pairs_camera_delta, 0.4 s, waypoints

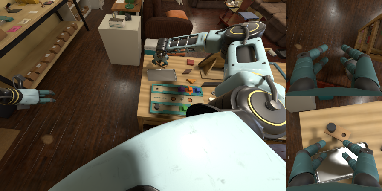R 129 -260 735, 11 1 99, 97 19 -11, 40, tips 19 -28 131, 19 28 131, -19 28 131, -19 -28 131. L -495 13 493, -7 7 100, 99 -15 8, 32, tips 19 24 131, 19 -23 131, -19 -24 131, -19 24 131. Base. Camera 604, 0 -48 -88

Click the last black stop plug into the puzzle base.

R: position x=+8 y=-73 z=+56 rotation rx=+1.4 ry=-5.8 rz=-9.8 thumb thumb_x=+0 thumb_y=+0 thumb_z=+0 index index_x=+0 index_y=+0 index_z=+0 middle middle_x=+0 middle_y=+0 middle_z=+0 ring ring_x=+0 ring_y=+0 ring_z=+0 | L: position x=+0 y=+0 z=+0 grip=+1 thumb thumb_x=+0 thumb_y=+0 thumb_z=+0 index index_x=+0 index_y=+0 index_z=+0 middle middle_x=+0 middle_y=-1 middle_z=+0 ring ring_x=+0 ring_y=+1 ring_z=+0
